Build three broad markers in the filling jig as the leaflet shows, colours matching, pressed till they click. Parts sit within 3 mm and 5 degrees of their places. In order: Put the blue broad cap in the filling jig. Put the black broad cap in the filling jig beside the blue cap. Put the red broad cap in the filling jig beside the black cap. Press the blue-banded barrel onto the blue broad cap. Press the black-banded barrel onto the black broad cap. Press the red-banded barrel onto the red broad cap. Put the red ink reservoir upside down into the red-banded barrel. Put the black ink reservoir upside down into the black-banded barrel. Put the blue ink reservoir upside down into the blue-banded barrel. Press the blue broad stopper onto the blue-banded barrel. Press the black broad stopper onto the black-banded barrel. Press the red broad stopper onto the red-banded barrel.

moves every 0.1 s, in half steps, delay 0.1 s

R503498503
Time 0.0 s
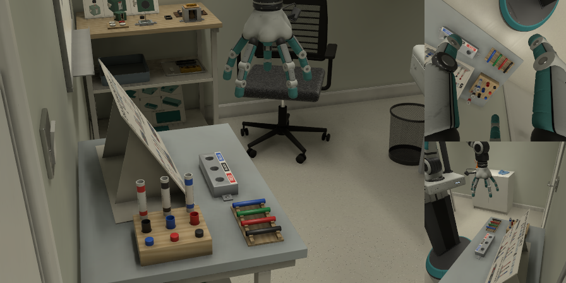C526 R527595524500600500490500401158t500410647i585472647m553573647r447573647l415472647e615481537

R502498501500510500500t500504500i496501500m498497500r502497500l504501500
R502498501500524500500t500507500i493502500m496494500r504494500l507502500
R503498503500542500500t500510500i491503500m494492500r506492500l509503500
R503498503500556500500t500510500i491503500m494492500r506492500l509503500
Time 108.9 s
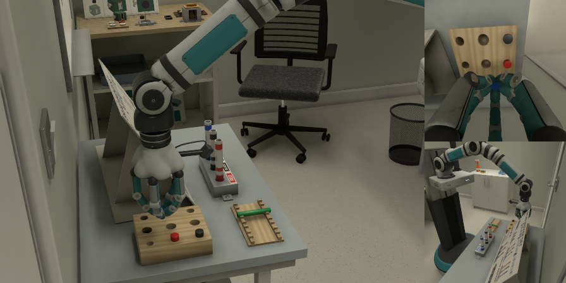C526 R473648489500600500432500427012t500486647i513496647m508511647r491512647l486495647e558531503

R547458590
R542462594
R537466598
R530470602
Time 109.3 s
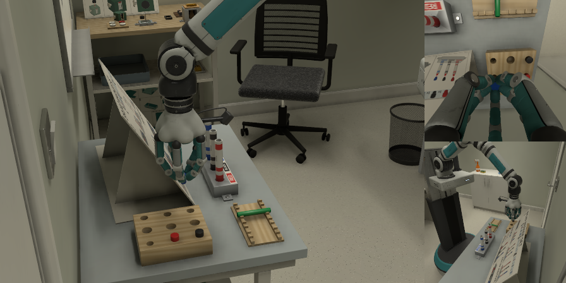C526 R483639508500600500432500427012t500486647i513496647m508511647r491512647l486495647e565516513

R524472603
R520474605
R520476605
R518476605
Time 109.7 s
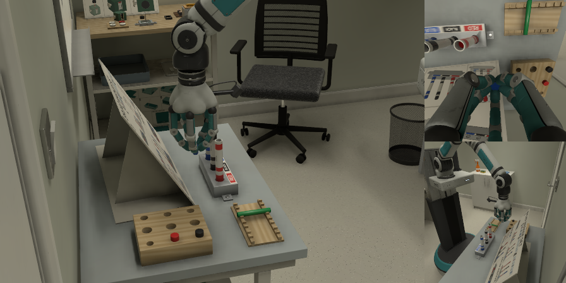C526 R488634530500600500432500427012t500486647i513496647m508511647r491512647l486495647e570510523

R518476605
R516476606
R515478602
R514480590
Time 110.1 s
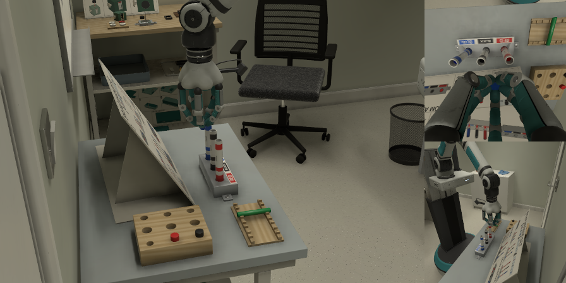C526 R492629553500600500432500427012t500486647i513496647m508511647r491512647l486495647e573508533

R512484578t500509495i488503493m491490493r508490493
R509486560
R508490541
R506494521
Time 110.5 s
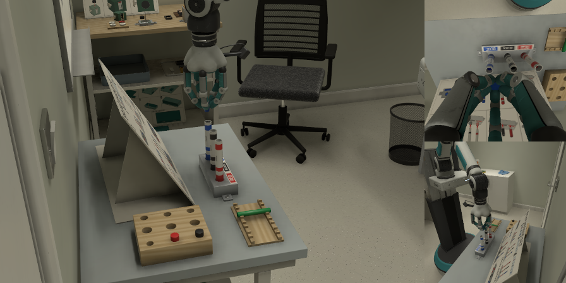C526 R494625571500600500432500427012t500486647i513495646m508512647r491512647l486495647e575508541

hold
R502498499
hold
hold
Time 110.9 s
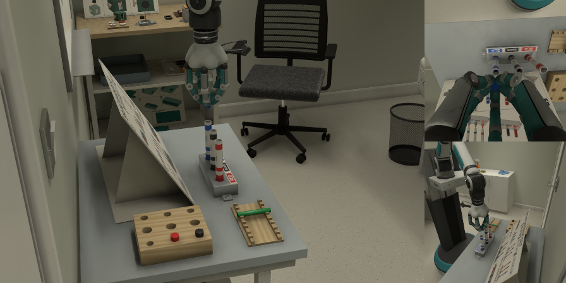C526 R495625573500600500432500427012t500486647i513495646m508512647r491512647l486496647e575508542

hold
hold
R501500498
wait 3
R502510501
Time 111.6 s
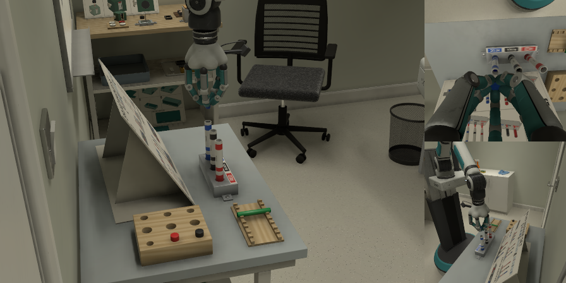C526 R494625573500600500432500427012t500486647i513495646m508512647r491512647l486496647e575508542

R501524502499502502500
R501532502
R502530501
R502526501
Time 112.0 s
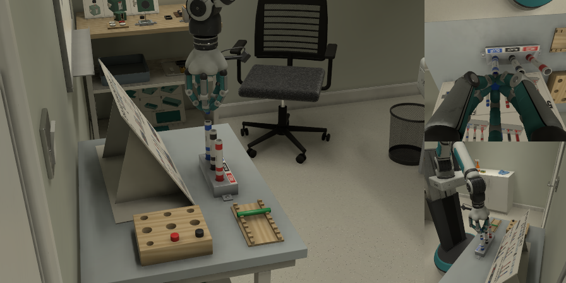C526 R494630573500600500431499428012t500486647i513495646m508512647r491512647l486496647e574510543

R504526499
R502522499
R502520499
R502518499
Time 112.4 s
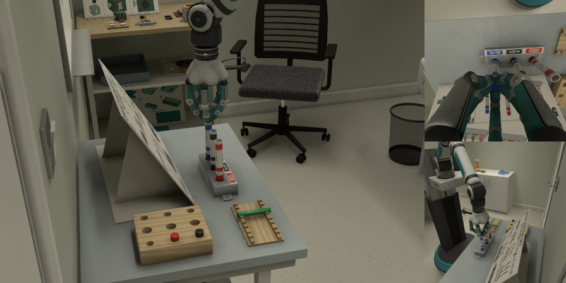C526 R494636573499600500431499428012t500486647i513495646m508512647r491512647l486496647e572513543

R502516499
R504520501
R504524501t500509495l511503494
R504524499
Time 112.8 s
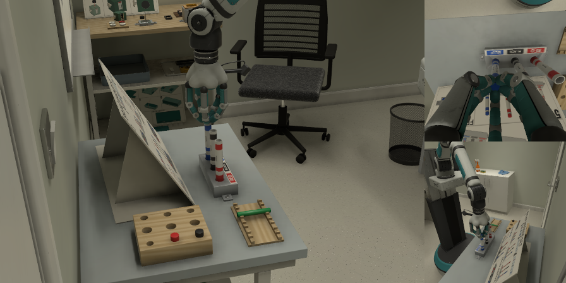C526 R494637573499600500431499428012t500486646i513496646m508512647r491512647l487496646e571514544

R506526498t500508496i489504494m492489493l512504493
hold
hold
R508516498t500504498i494502497m496494497r504495497l506502497
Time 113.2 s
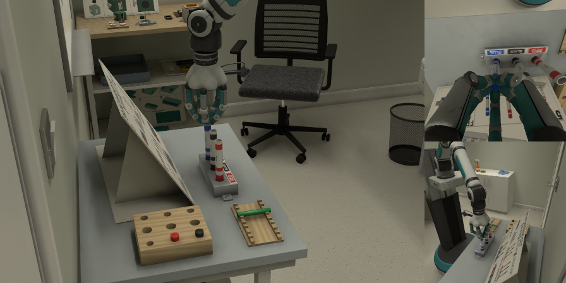C526 R494638573499600500431499428012t500486646i513496646m508511647r491512646l486496646e571515544

R506510498t500500499i499500500m499500500r500499500l500500501
R506504498t500499500i501500500m500501500r500501500l499500500
R506500500r500501500
R504494501t500499500i501500499m500500499r500501499l500500499
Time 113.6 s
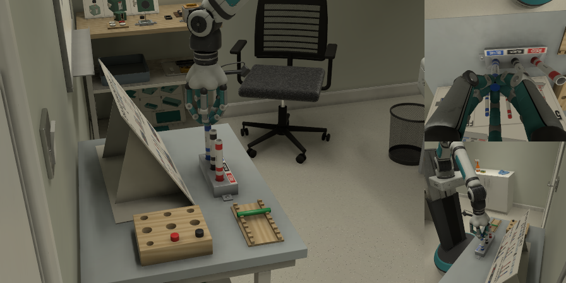C526 R494638573499600500431499428015t500485646i514496646m509513647r490513647l485495647e571515544

R504490501m501501500l499500500
R502488499t500495500i504498500m503504500r497504500l496498500
R502482499t500493500i506497500m505507499r496505500l493497499
R502468493i506498501m504505500r497504500l495498500
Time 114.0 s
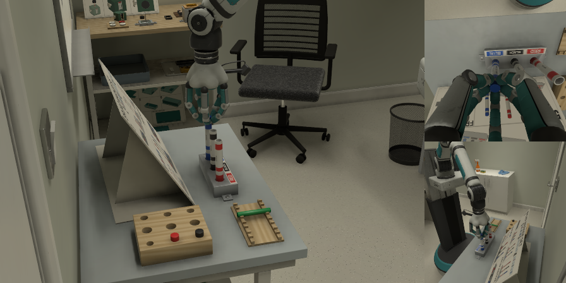C526 R494637573499600500431499428019t500482646i516495646m510514647r489514646l483495647e571514543

R501458481
R497460449m501500500
R497472420
R499488398
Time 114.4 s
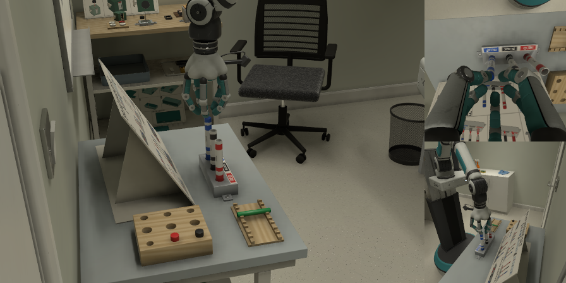C526 R494630568499600500431499428030t500477646i521493646m514519647r487518646l478493647e574509540

R502504393500496500500
R501514396500488500500
R500518400500478500500
R500518406498472501500
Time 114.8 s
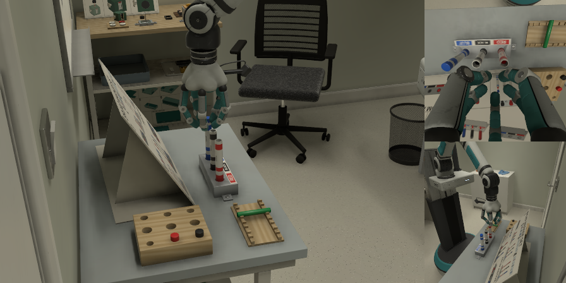C526 R493630545499600500434500425030t500477646i521493646m514518646r486518646l478493647e574506530

R499520413498468499500
R498522415498466501500
R497522413500468500500
R499524411500470500500
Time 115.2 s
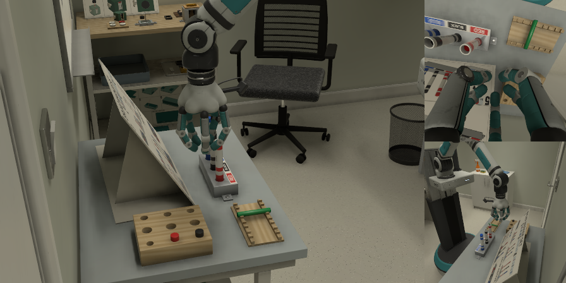C526 R492635525500600500453500412030t500477646i522493646m514518646r486518646l478493647e572507521

R498524407498472501500
R497526403498482501500
R496524401
R496522409
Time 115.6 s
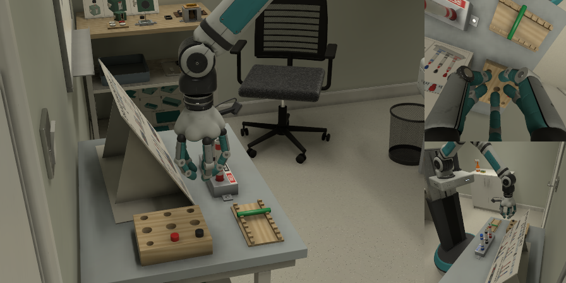C526 R491640504500600500471500404030t500477646i522493646m514518646r486518646l478493647e569511511

R498518423
R500514442
R498508459
R501504481
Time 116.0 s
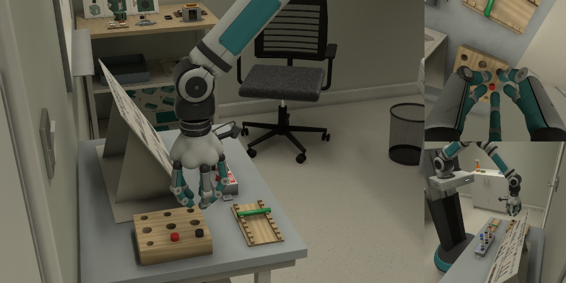C526 R490645487500600500471500404030t500477646i522493646m514518646r486518646l478493647e566516502

R503500495
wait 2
R501498502
hold
R501506504
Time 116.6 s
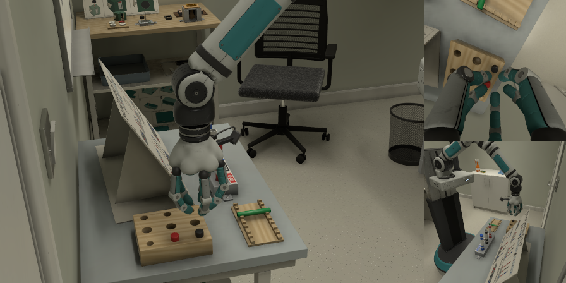C526 R490646484500600500471499404030t500477646i522493646m514518646r486518646l478493647e566516501

R501520504
R501536504500498500500
R503546503
R503548503
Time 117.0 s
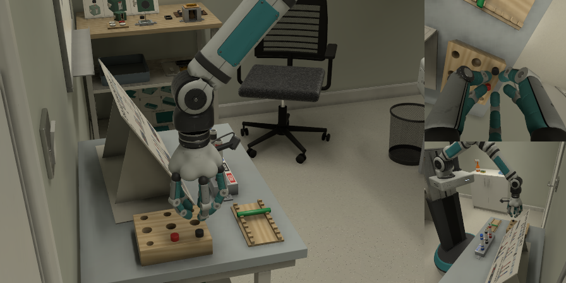C526 R490650484500600500472500404030t500477646i522493646m514518646r486518646l478493647e564519501

R502542501
R502532501
R502522501
R502514501
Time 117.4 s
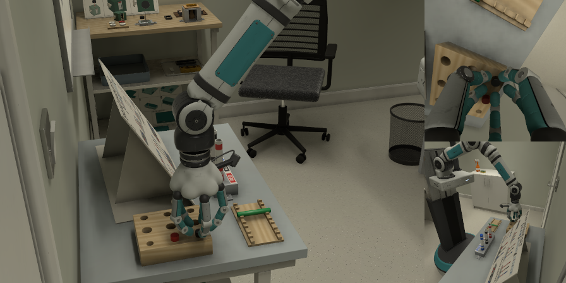C526 R490660484500600500472500404030t500477646i522493646m514518646r486518646l478493647e561525500

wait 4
Rl499500500
R503498503
hold
hold
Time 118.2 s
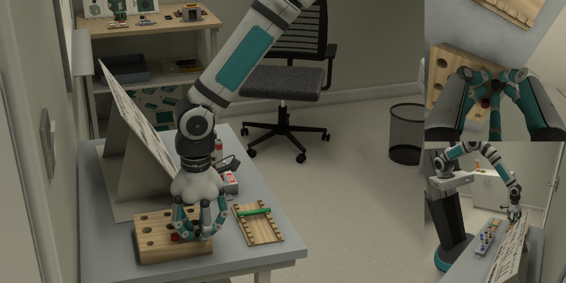C526 R490662484500600500472500404030t500477646i522493646m514518646r486518646l478493646e560527500

hold
Rt500503500i497501500m498498500r502498500l503501500
Rt500504500i495501500m497497500r503496500l504502500
Rt500504500m497497500l504502500
Rt500504500i495501500m497496500r503496500l505502500
Rt500504500i495502500m497496500r503496500l505501500
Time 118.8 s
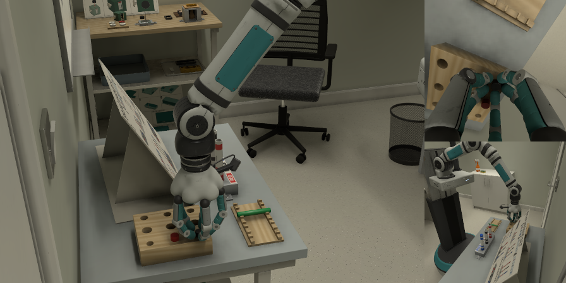C526 R490662484500600500472500404022t500481646i517494647m511516646r489515647l482494647e560527500

Rt500504500i495502500m497496500r503496500l505501500
Rt500504500i495502500m497496500r503496500l505501500
Rt500505500i500500499m500500499r500500499l501500499
Rt500502499i494502497m497496497r504495497l505502497
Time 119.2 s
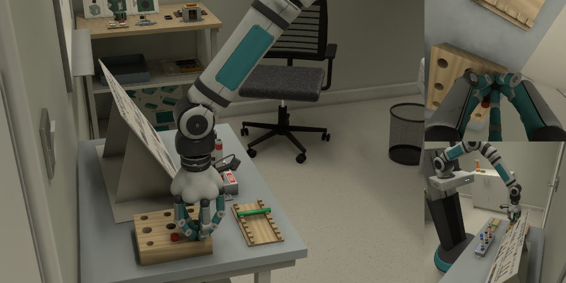C526 R490662484500600500472500404015t500485647i514495648m509513648r491513648l485495648e561526500

Rt500505496i490504494m494491494r507491494l510503494
Rt500507495i486505492m491488492r509488492l513504493
Rm492489493
R501488504
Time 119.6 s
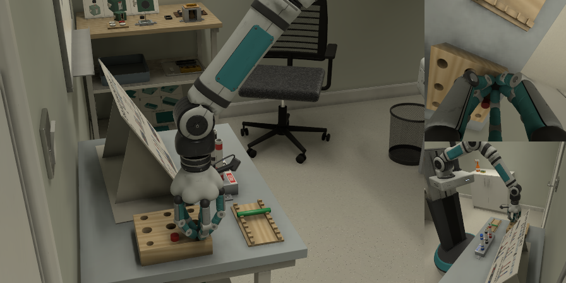C526 R490662484500600500472500404013t500486646i514495647m509512646r491512647l487496646e560527500

R502466508r508490493
R503450526
R508446554
R509448579
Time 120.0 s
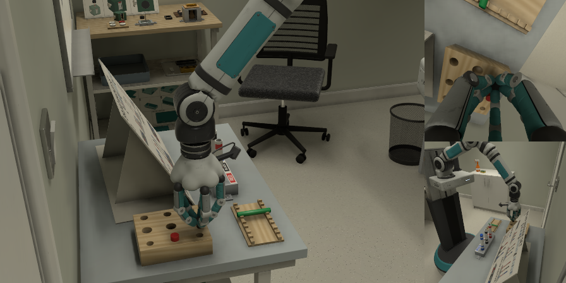C526 R490655488500600500472500404013t500486646i514495647m509512646r491511647l487496646e562522502

R511450593
R512454599
R510456599
R510458599
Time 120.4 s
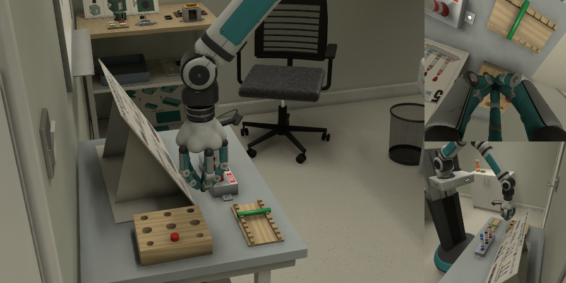C526 R492644508500600499472499404013t500486646i513495647m509512646r491511647l487496646e567513512

R510458599
R510460599
R513460600
R513462600
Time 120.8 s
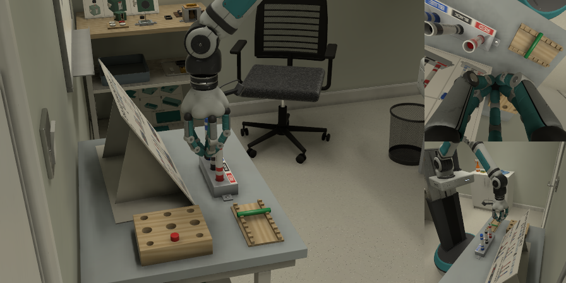C526 R494636530500600499472499404013t500486646i513495647m509512646r491511647l487496646e572507522

R512462599
R511464593
R509470581
R506476565
